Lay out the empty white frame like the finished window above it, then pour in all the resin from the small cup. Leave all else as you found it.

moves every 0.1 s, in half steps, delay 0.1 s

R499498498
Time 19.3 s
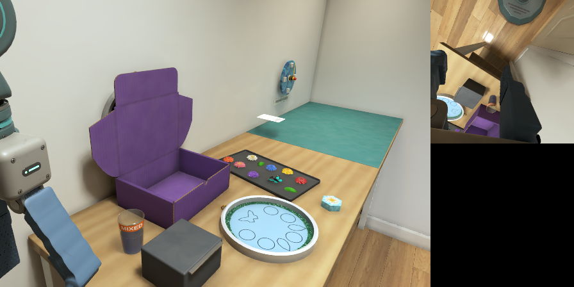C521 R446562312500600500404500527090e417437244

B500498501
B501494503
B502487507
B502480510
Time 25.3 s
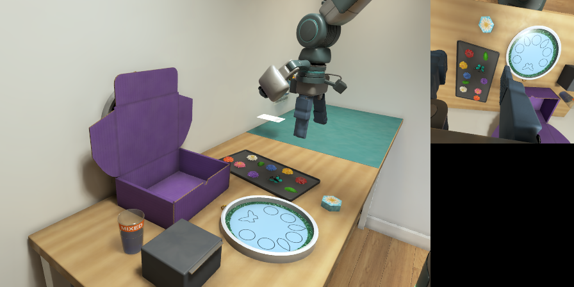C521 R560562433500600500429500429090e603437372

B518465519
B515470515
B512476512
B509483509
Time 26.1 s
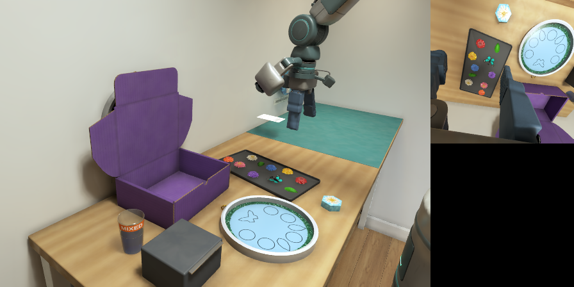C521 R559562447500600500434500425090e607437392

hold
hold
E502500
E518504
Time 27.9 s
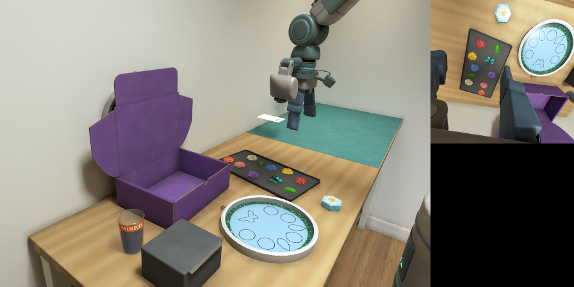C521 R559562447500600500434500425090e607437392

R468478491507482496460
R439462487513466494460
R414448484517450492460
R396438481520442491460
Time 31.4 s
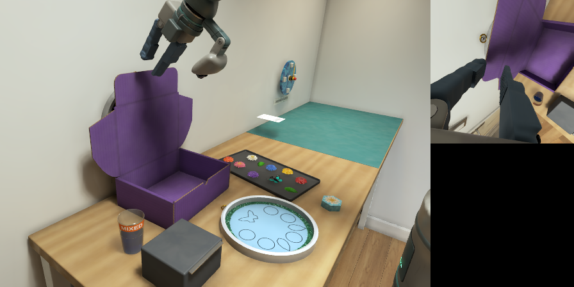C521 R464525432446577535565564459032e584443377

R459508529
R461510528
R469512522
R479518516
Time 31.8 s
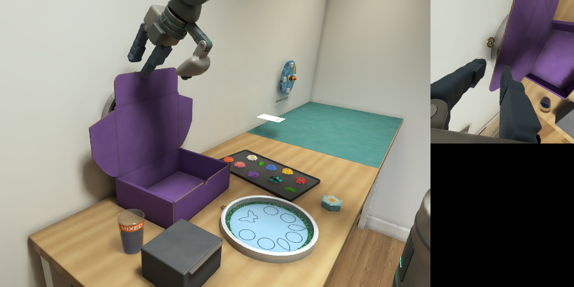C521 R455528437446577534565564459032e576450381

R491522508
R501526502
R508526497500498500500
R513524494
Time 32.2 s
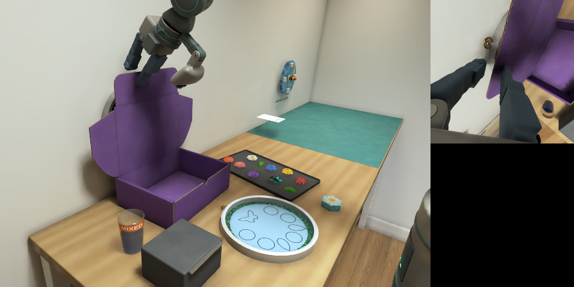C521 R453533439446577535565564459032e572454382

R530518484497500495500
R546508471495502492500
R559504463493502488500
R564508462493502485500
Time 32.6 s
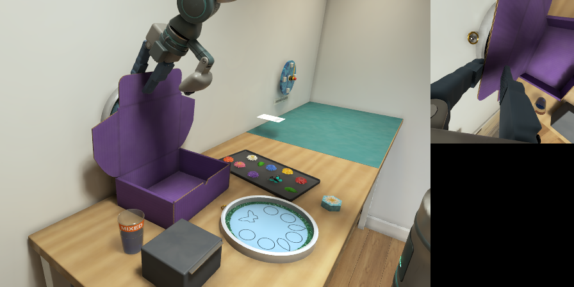C521 R459537435449580533567560458032e574452381

R562514463492500484500
R560518464491500482500
R557522466492502484500
R552520469493502485500
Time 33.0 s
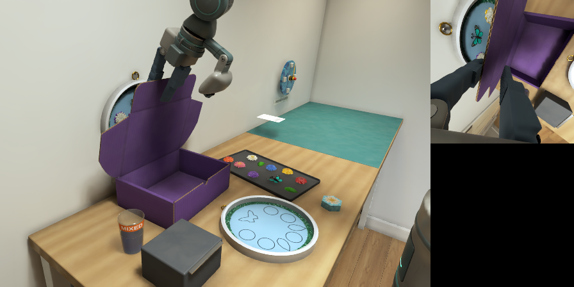C521 R472541427459587528574550454033e580446378

R539516479495500489500
R526510488496500493500
R515504493497500495500
R509500496
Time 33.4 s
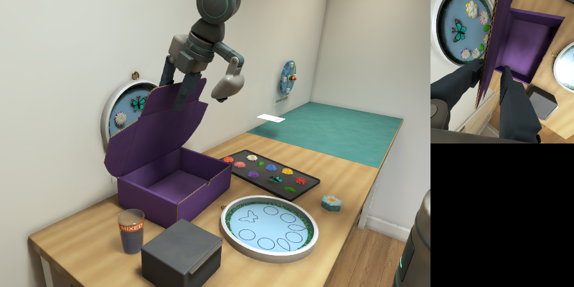C521 R479544423465590526576544452033e582445377

hold
R504498500
hold
hold
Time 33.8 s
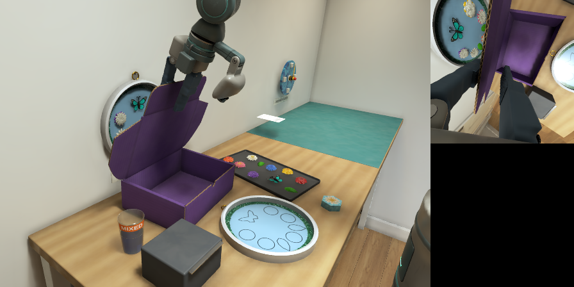C521 R479544423466590525577542452032e582444376

hold
R498490504500498504500
R489480509503492508500
R477466517507486515500
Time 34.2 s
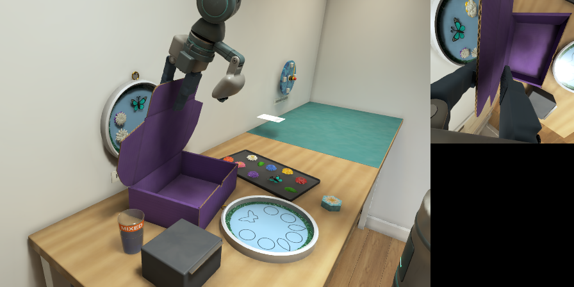C521 R478543423464590525577544454032e582444377

R464458522507482519500
R457462525507486521500
R450470526508490520500
R453482523506494517500
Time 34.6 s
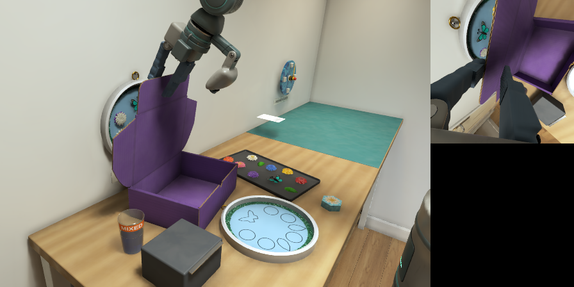C521 R470536428450583525575556464032e583444378

R459486520504498513500
R472484515503500512500
R485478509503500507500
R497464504
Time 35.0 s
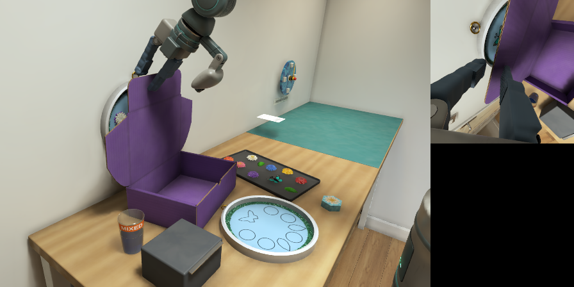C521 R461534431443578526570563467032e580447380

R507454497501500502500
R522452490
R537460485
R546470481
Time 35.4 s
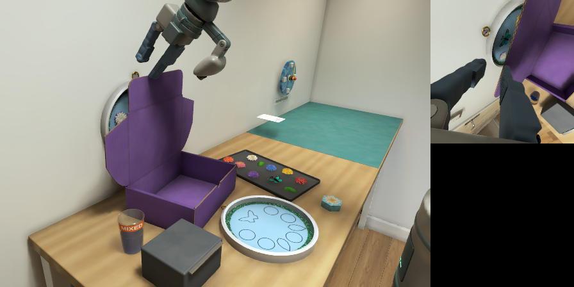C521 R464525430442577527570564468032e583444379

R550482479
R538490482
R524494489
R511496495
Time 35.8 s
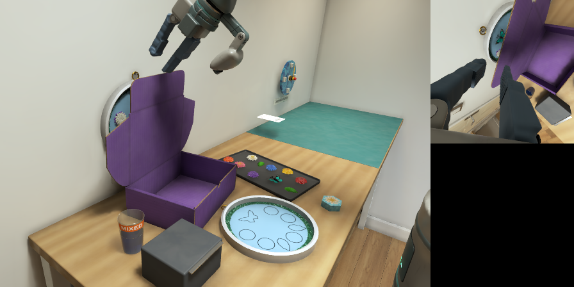C521 R472522426442577527570564468032e591438375

R508496498
hold
R506496499
hold
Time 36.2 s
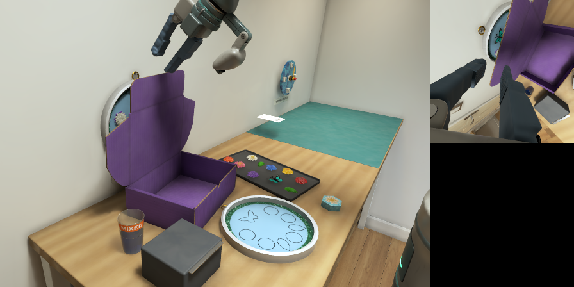C521 R473522426442577527570564468032e593438375

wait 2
E508502
E531506
E564513
E597520
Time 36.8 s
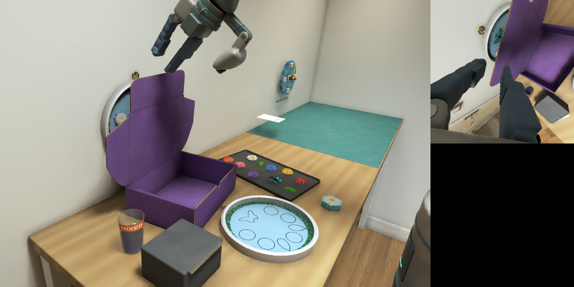C521 R473522426442577527570564468032e593438374

E622526
E634529
E630528
E610523
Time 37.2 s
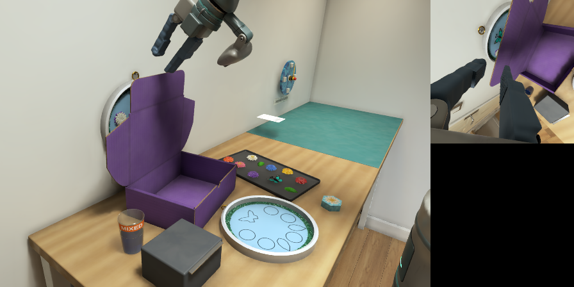C521 R473522426442577527570564468032e593438374

E577516
hold
hold
hold
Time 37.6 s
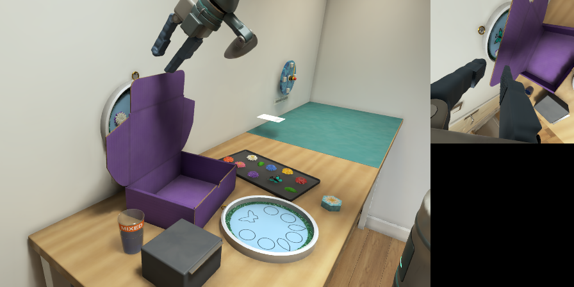C521 R473522426442577527570564468032e593438374

hold
hold
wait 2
R516498494497500496500
R531502486494500488500
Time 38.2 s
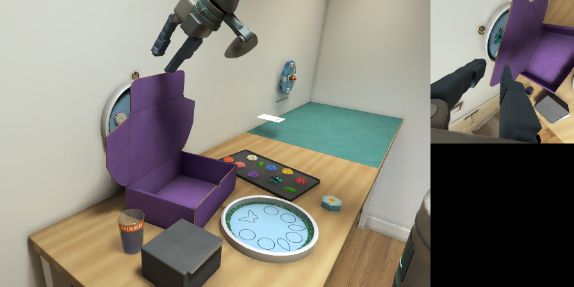C521 R473522426442577527570564468032e593438374

R558512473491500478500
R577526463485500468500
R585548458480500462500
R584568456478500456500
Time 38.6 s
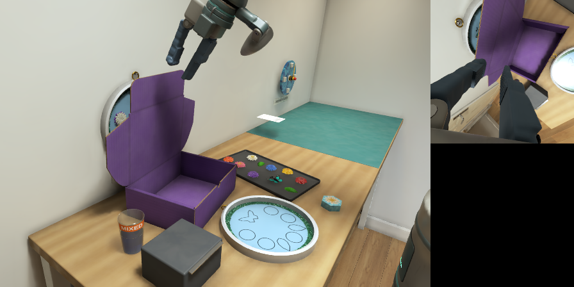C521 R486526420457588520580548463032e596436373

R575584458478500455500
R567588462481500457500
R557580467483500463500
R545562473486500470500
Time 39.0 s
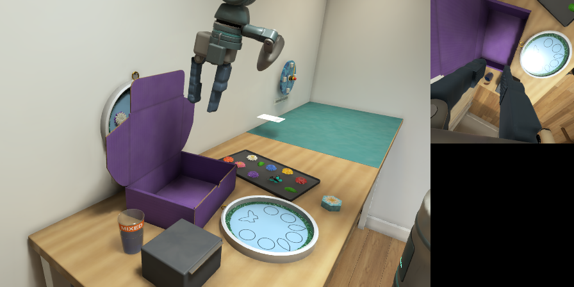C521 R500544412486599507590516458032e591439375

R534540482488500479500
R523526489492500486500
R513512495
R505502497
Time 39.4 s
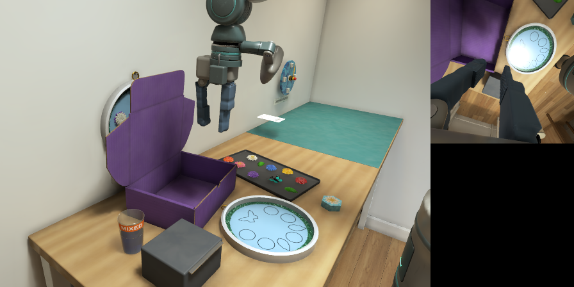C521 R506552408500600500591500458032e585443377

hold
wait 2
R504504500e496510502
R504516500e496522502
R503532501e496538502
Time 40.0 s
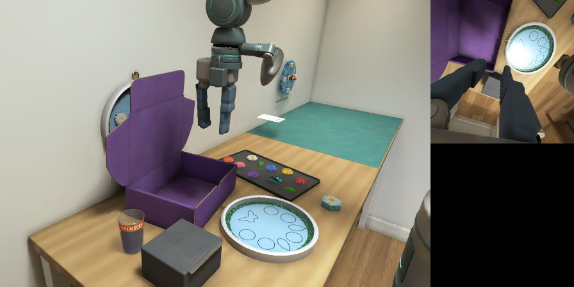C521 R506554408500600500591500458032e584443377

R502542499e495546503
R502552499e493550503
R504550498e493548503
R504544500e495546503
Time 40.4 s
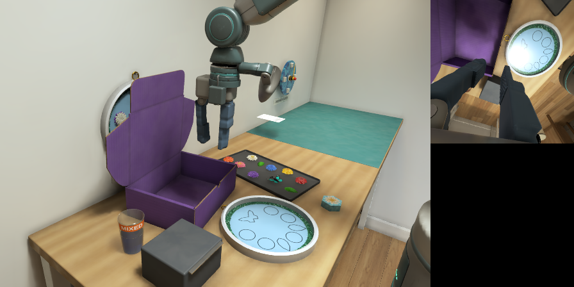C521 R506564408500600500591500458032e584452377

R503538501e496544502
R503536501e496544502
R503538501e496544502
R503536501e496544502
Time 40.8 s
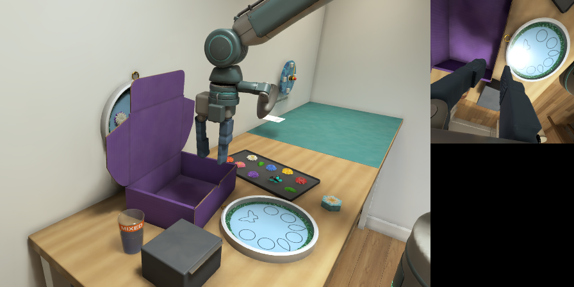C521 R506573408500600500591500458032e584461377

R502538499e496544502
R502536499e496544502
R504538498e496544502
R503534501e498544501
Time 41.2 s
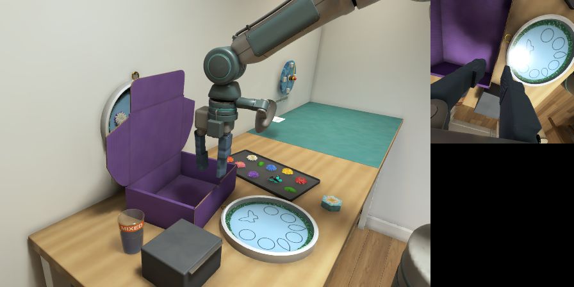C521 R506582408500600500591500458032e584470377

R503524501e502540499
R503510501e500524500
hold
hold
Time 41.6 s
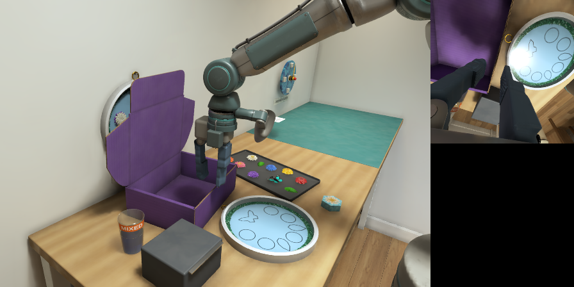C521 R506586408500600500591500458032e585477377

hold
hold
R502516499
R500534500
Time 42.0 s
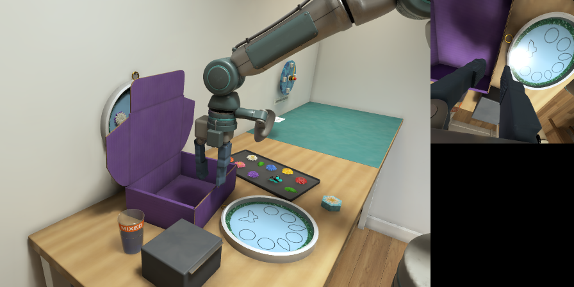C521 R506586408500600500591500458032e584477377

R498554501
R498560501500498500500
R495552503
R487536506
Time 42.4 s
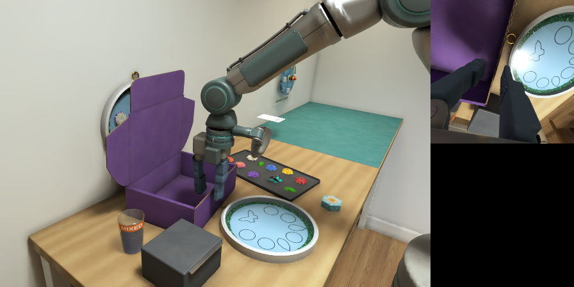C521 R506598408500600500591499459032e580480379

R483518510501504502500
R480506514501506502500
R478500515500508500500
R476498514500510500500
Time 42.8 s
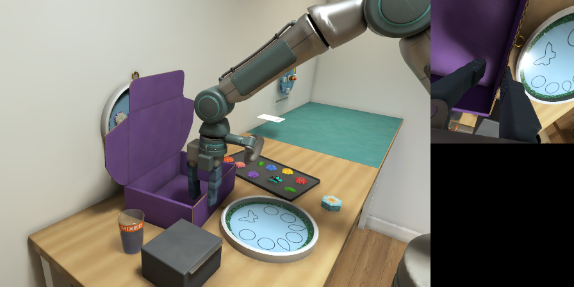C521 R501602411500600500590500456032e575484381

R478498513500510500500
R478498514501510502500
R480498513501508502500
R482498513500508500500
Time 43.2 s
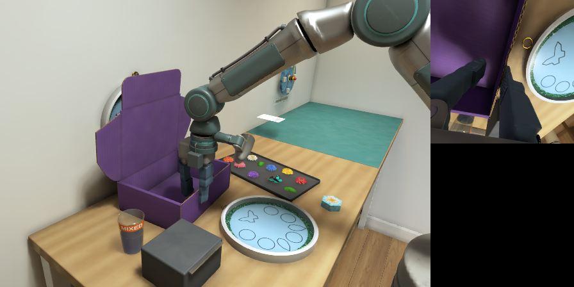C521 R496602413500600500586500450032e572488383

R489496509
hold
hold
hold
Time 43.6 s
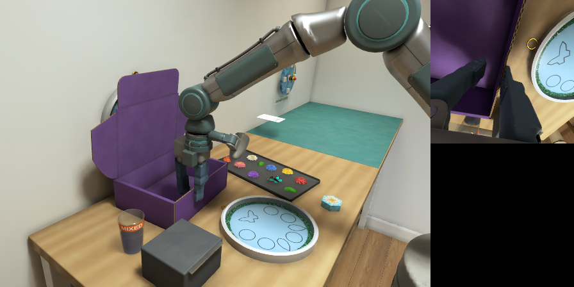C521 R494602415501600500585499447032e570490384

R510486494
R515468490
R515438493
R508420497
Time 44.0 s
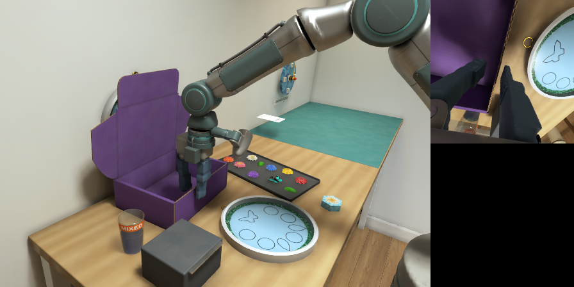C521 R495598414500600500585500447032e572488383

R503430501
R502454499
R502474499
R503486501
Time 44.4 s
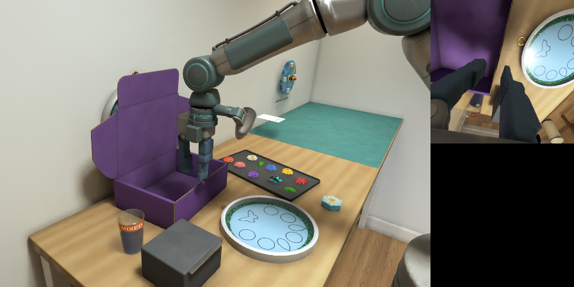C521 R496586413500600500585500447032e576483381

R503494501
hold
hold
R512492511
R526486526500502500512
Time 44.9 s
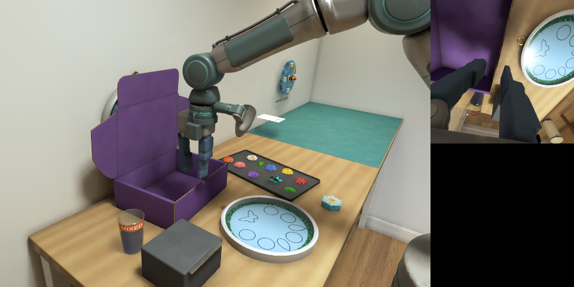C521 R496585413501600500585500447032e577483381

R546476551497504499500
R562470569496506498500
R577474584497508495500
R583486589497508495500
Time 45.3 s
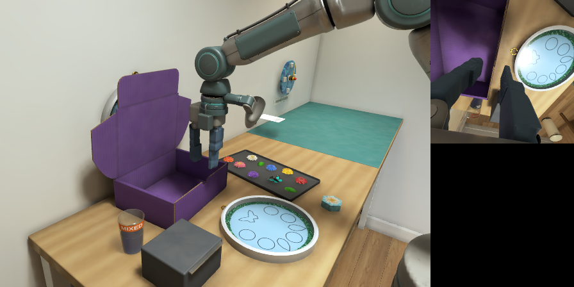C521 R504581423501600498584498445044e582481384

R583504594497508495500
R583524592498508494500
R580544587498508494500
R574556581497506495500
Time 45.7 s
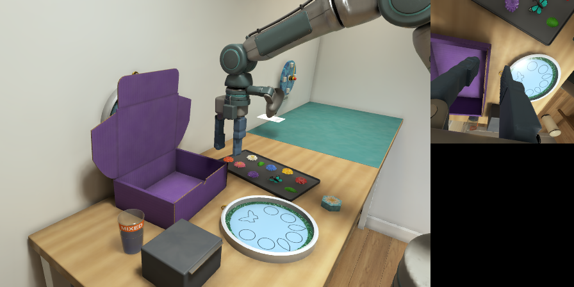C521 R521582443505600496580494440044e588480393

R568568575497506495500
R563574569500506496500
R555570557500506496500
R544558548
